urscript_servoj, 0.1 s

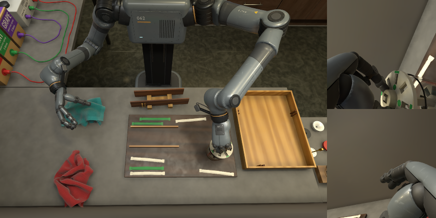R joints -8 28 26 128 78 -58 25, 524 -311 188, 36 81 -47, 92 -23 32, 96, tips 17 -13 122, 29 106 123, 6 107 125, -18 107 121. L joints 92 77 -92 100 -128 58 -141, 650 285 157, 20 48 -85, -97 20 -12, 15, tips 17 -22 124, 25 -62 125, 6 -45 63, -14 -43 57. Torso joints 567. Base. Camera 843 26 945, -41 1 -91, -1 100 2
servoj([-0.1400, 0.4804, 0.4503, 2.2335, 1.3587, -1.0081, 0.4299]) # right
rq_move(0) # right
set_thumb([0.017, -0.013, 0.122]) # right
set_index([0.029, 0.106, 0.123]) # right
set_middle([0.006, 0.107, 0.125]) # right
set_ring([-0.018, 0.107, 0.121]) # right
servoj([1.6113, 1.3392, -1.6031, 1.7386, -2.2295, 1.0199, -2.4591]) # left
rq_move(215) # left
set_thumb([0.017, -0.022, 0.124]) # left
set_index([0.025, -0.062, 0.125]) # left
set_middle([0.006, -0.045, 0.063]) # left
set_ring([-0.014, -0.043, 0.057]) # left
set_torso([0.567])
set_base([0.000, 0.000, 0.0000])

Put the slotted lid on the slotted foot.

servoj([1.5922, 1.3314, -1.6091, 1.7403, -2.2551, 1.0099, -2.4341]) # left
rq_move(254) # left
set_thumb([0.019, -0.033, 0.122]) # left
set_index([0.024, -0.054, 0.123]) # left
set_ring([-0.013, -0.043, 0.057]) # left
set_base([0.000, 0.000, 0.0002])
